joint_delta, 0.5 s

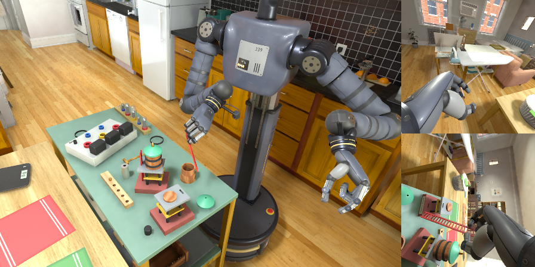R joints 20 4 -54 124 -29 -96 -5, 467 -29 992, 48 -49 -73, 79 60 11, 7, tips 18 31 106, 18 62 108, 6 45 62, -10 42 56, -22 42 51. L joints -12 59 14 128 17 -78 119, 499 461 1056, 72 -15 -68, -21 -98 0, 15, tips 15 -26 124, 15 -68 125, 6 -44 74, -10 -40 66, -22 -40 60. Torso joints 754. Base. Camera 1061 444 1547, -67 -47 -57, -60 80 6

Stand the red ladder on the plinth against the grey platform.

R626558504427714691324493t500506497i501493497m500499501r500500500l500500500 L499500501500500500500499t500500500i500500500m500500501r501500500l500500500 B500500500
